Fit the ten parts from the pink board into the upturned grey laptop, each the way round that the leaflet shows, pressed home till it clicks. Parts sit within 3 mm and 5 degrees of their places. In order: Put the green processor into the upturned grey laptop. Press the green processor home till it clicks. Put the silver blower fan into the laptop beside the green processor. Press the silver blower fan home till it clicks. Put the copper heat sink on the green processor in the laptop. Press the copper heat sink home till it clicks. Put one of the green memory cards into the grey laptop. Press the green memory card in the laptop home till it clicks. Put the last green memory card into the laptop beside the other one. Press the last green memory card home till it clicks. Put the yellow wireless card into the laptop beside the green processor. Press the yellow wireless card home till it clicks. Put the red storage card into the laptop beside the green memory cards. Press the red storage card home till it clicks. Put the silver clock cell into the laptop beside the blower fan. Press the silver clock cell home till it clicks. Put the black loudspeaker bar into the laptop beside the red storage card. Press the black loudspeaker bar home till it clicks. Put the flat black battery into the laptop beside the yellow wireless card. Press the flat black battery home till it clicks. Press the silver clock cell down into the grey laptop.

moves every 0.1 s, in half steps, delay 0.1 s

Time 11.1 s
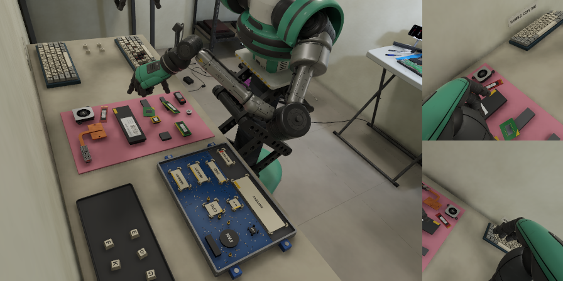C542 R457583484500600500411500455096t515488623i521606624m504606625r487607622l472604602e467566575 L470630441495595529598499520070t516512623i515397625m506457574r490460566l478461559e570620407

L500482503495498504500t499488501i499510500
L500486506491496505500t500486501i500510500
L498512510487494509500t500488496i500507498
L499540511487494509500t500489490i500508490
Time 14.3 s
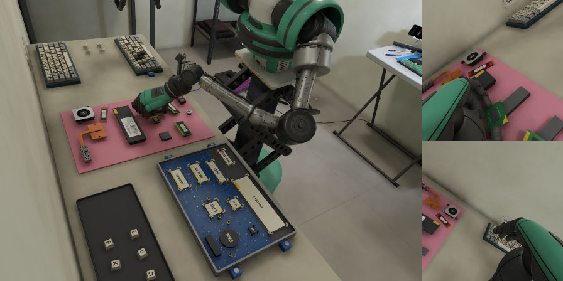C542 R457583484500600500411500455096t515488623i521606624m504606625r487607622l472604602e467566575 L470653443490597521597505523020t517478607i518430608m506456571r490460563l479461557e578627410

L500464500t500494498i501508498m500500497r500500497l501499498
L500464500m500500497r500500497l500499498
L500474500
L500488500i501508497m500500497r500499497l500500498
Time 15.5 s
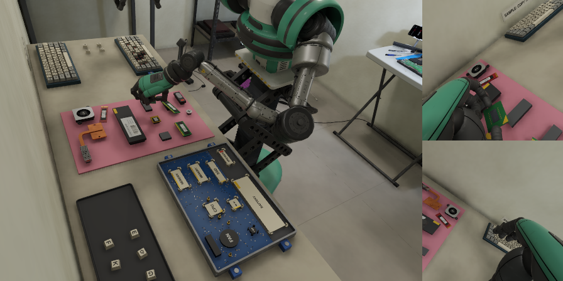C542 R457583484500600500411499455096t515488623i521606624m504606625r487607622l472604602e467566575 L470641444493598520599505509020t517478607i517431608m506455563r490458556l478459551e573623408

L486496520493568498500
L486498523493572501500
L486498523493574501500
L489500523491574502500
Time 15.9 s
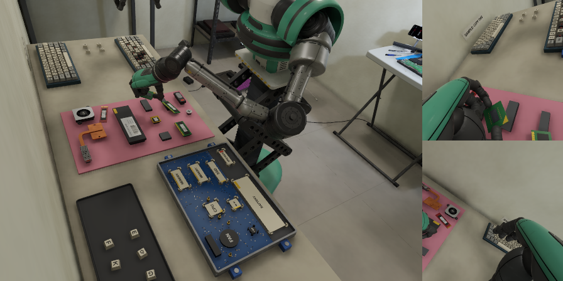C542 R457583484500600500411500455096t515488623i521606624m504606625r487607622l472604602e467566575 L467640448503599516592503460020t517478607i517431608m506455563r490457556l478459551e564619408

L489500523493572504500
L490502522493570504500
L492508521493564504500
L493520517495550504500
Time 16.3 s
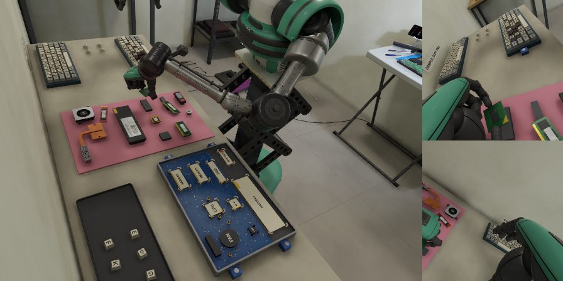C542 R457583484500600500411499455096t515488623i521606624m504606625r487607622l472604602e467566575 L465641452507599509566502425020t517478607i517431608m506455563r490457556l478459551e556617411

L495532510497528503500
L498532501498512501500
L500518500
hold
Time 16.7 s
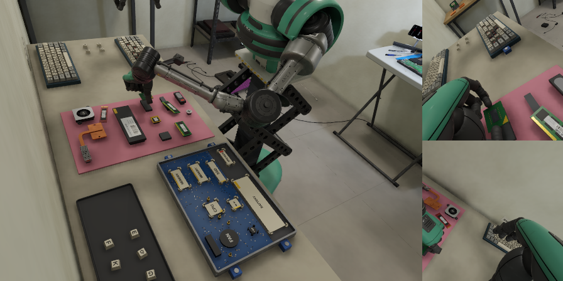C542 R457583484500600500411500455096t515488623i521606624m504606625r487607622l472604602e467566575 L464646453507600506550501413020t517478607i517431608m506455563r490457556l478459551e550617414

hold
L500512500
L499526498
L497532500499500498500
L497528500
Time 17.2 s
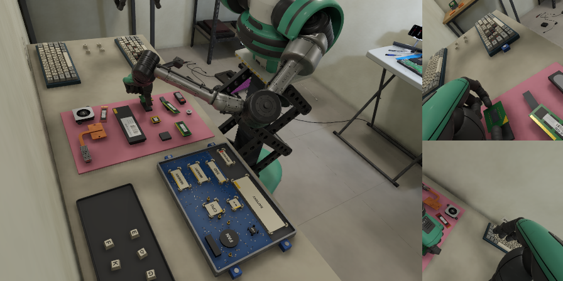C542 R457583484500600500411500455096t515488623i521606624m504606625r487607622l472604602e467566575 L464649453507600506550501414020t517478607i517430608m506455563r490457556l478459551e551618415

L498520501
L500514500t500495498i501506497
Lt500498499i500502499
Lt500501500i500499500
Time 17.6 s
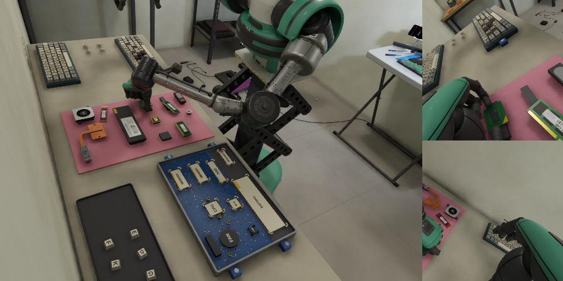C542 R457583484500600500411499455096t515488623i521606624m504606625r487607622l472604602e467566575 L464653453507600505550501414020t517478607i517430608m506455563r490457556l478459551e551619416

Lt500502500
Lt500503501i500498501
Lt499504501i499497501
Lt498505501i499494501
Lt497506501
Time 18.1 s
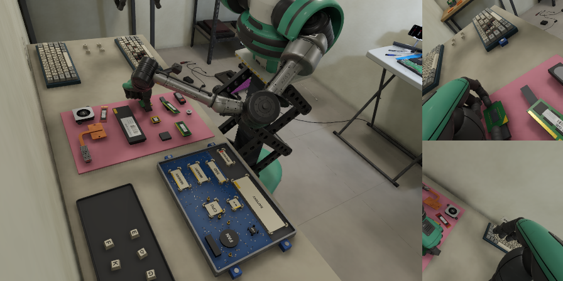C542 R457583484500600500411499455096t515488623i521606624m504606625r487607622l472604602e467566575 L464653453507600505550501414023t517480606i517429608m506455563r490457556l478459551e551619416

Lt498505501i500495501
Lt500505501i500497500
Li500500499
Li500501500
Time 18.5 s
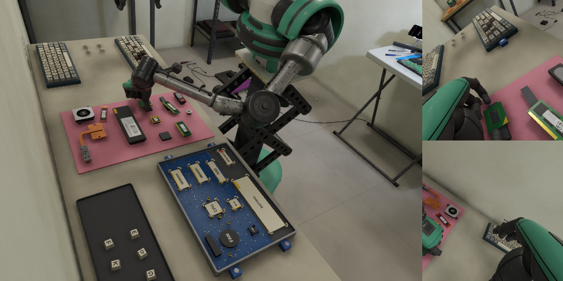C542 R457583484500600500411499455096t515488623i521606624m504606625r487607622l472604602e467566575 L464653454507600505550501414028t516482607i517423609m506455563r490457556l478459551e550619416

L500504497t501505500i500502500
L502488499i500501500
L502468499
L502452499t500499500i500499500m500501502r500501502l500500502
L500452500t500496499m500501506r500502504
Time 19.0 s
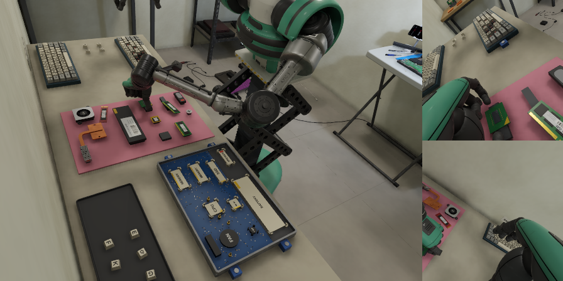C542 R457583484500600500411500455096t515488623i521606624m504606625r487607622l472604602e467566575 L464649453507600505550501414032t517487608i517425608m506455563r490457556l478459551e550617415

L501470502t500496499i500500499m500502507r500503505l501502505
L500488500t500497499m500500506r500501506l500501503
Lm500500505l501502503
Lr500500504l501501503
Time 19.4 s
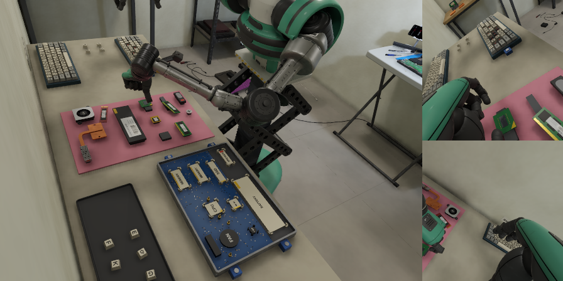C542 R457583484500600500411499455096t515488623i521606624m504606625r487607622l472604602e467566575 L464644453507600505550501414027t517483607i517425607m506457570r490460562l478460556e549616415

L500498500m500500502r500500502
L500490500500494500500r500500502l500500502
L500480500500484500500
L502484499498466501500l500500501
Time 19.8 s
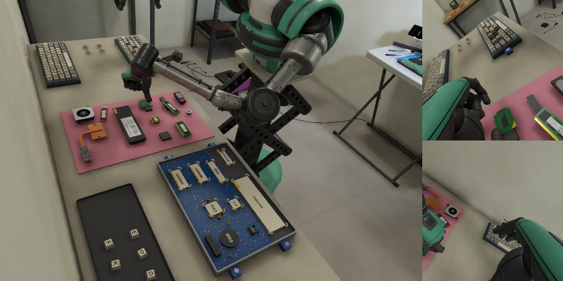C542 R457583484500600500411500455096t515488623i521606624m504606625r487607622l472604602e467566575 L464643453507600505551501414026t517482606i517425607m506457574r490460565l479461559e549616415

L502492499497450503500t499501500i499499500e537506478
L502498499497438503500
L503498500497432503500
L501498502497428503500
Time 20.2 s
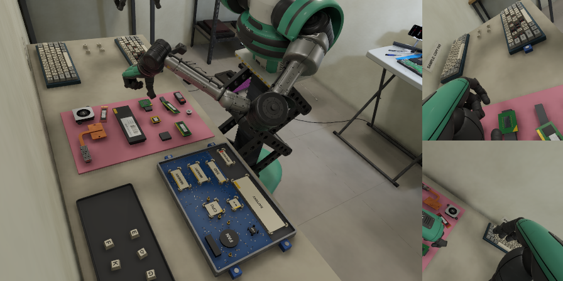C542 R457583484500600500411500455096t515488623i521606624m504606625r487607622l472604602e467566575 L464641453504600505580500440027t516482606i516424607m506457574r490459566l479461559e557618410

L501498502497428503500
L500500500497428500500
L502500499497428500500
L500498500496426498500
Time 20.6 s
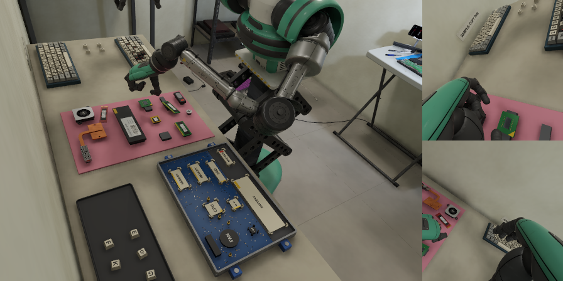C542 R457583484500600500411500455096t515488623i521606624m504606625r487607622l472604602e467566575 L464641453500600504598500481027t516483606i516424607m506457574r490459566l479461559e560620411

L501498502496428498500
L498498501496434498500
L500502500496442498500
L500512500496458498500
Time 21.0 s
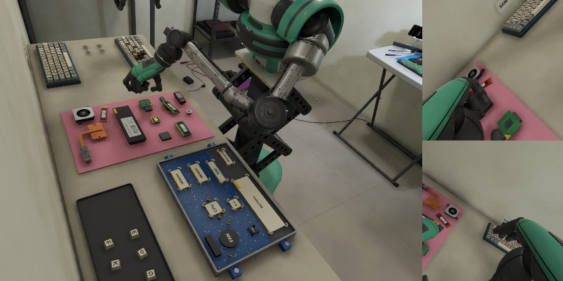C542 R457583484500600500411500455096t515488623i521606624m504606625r487607622l472604602e467566575 L464641453499600502595500530027t516483606i516424607m506457574r490459566l479461559e555623416

L501520502497476497500
L501516502
L500506500
L500500500500500500500
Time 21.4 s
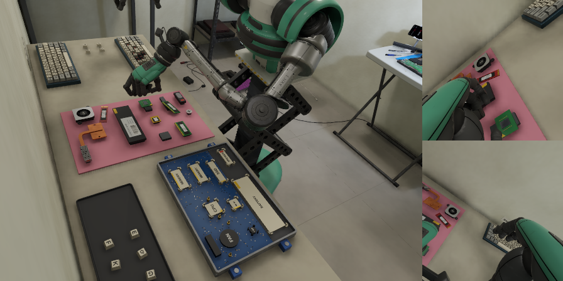C542 R457583484500600500411500455096t515488623i521606624m504606625r487607622l472604602e467566575 L464644453500600500587500549027t516483606i516424607m506457574r490459566l479461559e552624420

hold
L501502502
L507516502
L510530502
L511536501
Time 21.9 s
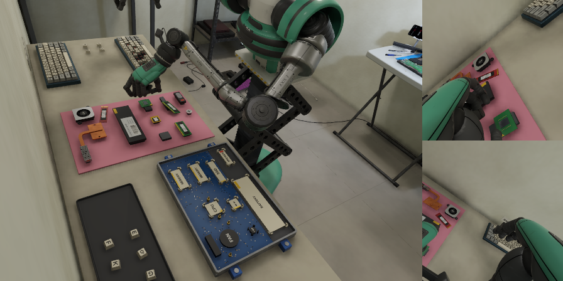C542 R457583484500600500411500455096t515488623i521606624m504606625r487607622l472604602e467566575 L464645453500600500587500550027t516483606i516424607m506457574r490459566l479461559e553625420

L510536502
L504530502
L501522502e506500498
L500512500
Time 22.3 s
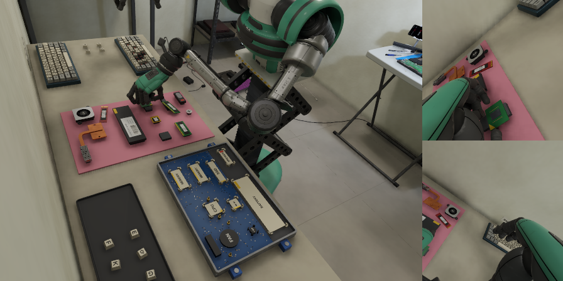C542 R457583484500600500411500455096t515488623i521606624m504606625r487607622l472604602e467566575 L466653453500600500587500549027t516483606i516424607m506457574r490459566l479461559e556627420

hold
hold
Lt501497500i500503500
Lt501495500i501505500
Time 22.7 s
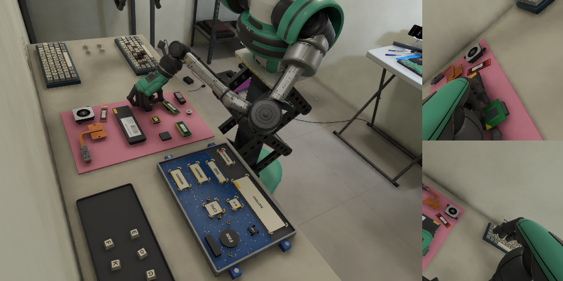C542 R457583484500600500411500455096t515488623i521606624m504606625r487607622l472604602e467566575 L466654453500600500587500549027t516483606i516424607m506457574r490459566l479461559e557627419

hold
Li500504500
Lt500498500
Lt500502500i500501500
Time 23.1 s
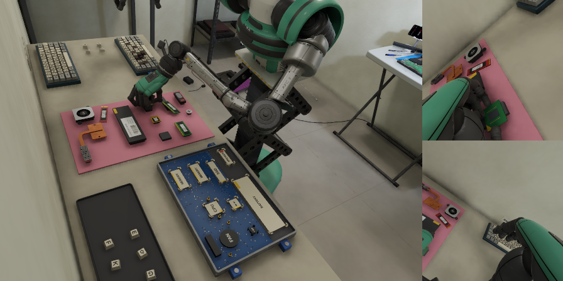C542 R457583484500600500411500455096t515488623i521606624m504606625r487607622l472604602e467566575 L466654453500600500587500549020t517478607i517429608m506457574r490459566l479461559e557627419

Lt500500499i501502499m500500499r500500499l500500499
Lt500499499i501503499m500500497r500500497l501500498
L500498500t500496499i500504499l501500497
L500492500m500500497r500500497
L500486500i500505499m500500497r500500497l500499498
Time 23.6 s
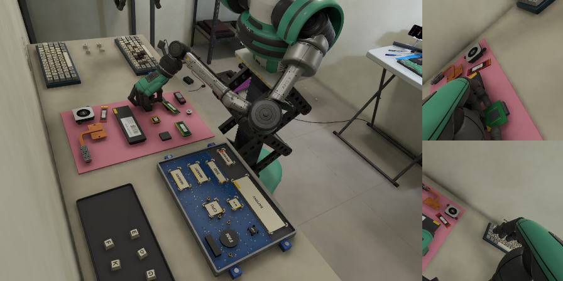C542 R457583484500600500411500455096t515488623i521606624m504606625r487607622l472604602e467566575 L466654453500600500587500550020t517478606i517430607m506457571r490460564l479461557e557627419

L500474500t501496499m500500497r500500497l500499498
L501466502t500495499i501506499m500500497r500500497l500499498
L501464502t500494498i501507498m500500497l500499498
L500470500i501508498m500500497r500499497l500499498
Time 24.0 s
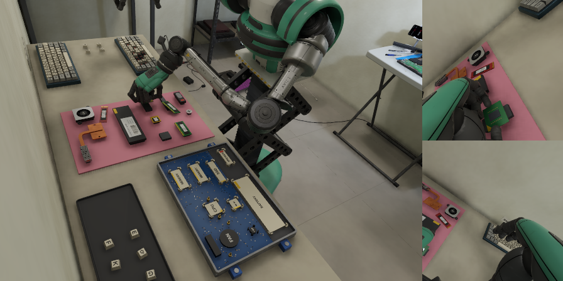C542 R457583484500600500411500455096t515488623i521606624m504606625r487607622l472604602e467566575 L466649453500600500587500549019t517478607i517430608m506457567r490460560l479460554e555625419

L500480500
Li501508497m500499498r500499498l500499498
hold
hold
